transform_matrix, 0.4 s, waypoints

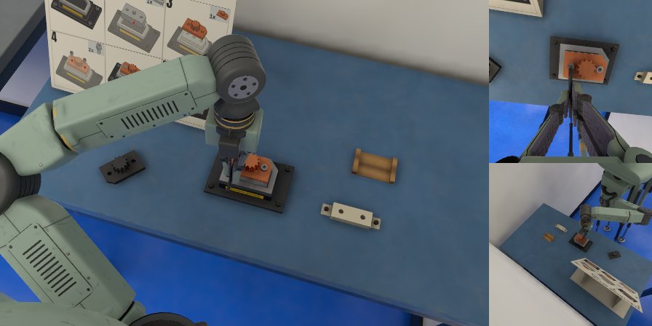R 564 90 121, -8 -1 -100, 31 -95 -2, 5. Base. Camera 246 -97 796, 44 22 -87, 48 -88 1
matrix: 0.949 0.306 -0.078 0.564 0.306 -0.952 -0.009 0.090 -0.077 -0.016 -0.997 0.121; gripper: 0.005
base: 0.000 0.000 0.000

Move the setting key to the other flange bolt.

matrix: 0.949 0.305 -0.080 0.564 0.305 -0.952 -0.009 0.090 -0.079 -0.015 -0.997 0.121; gripper: 0.018
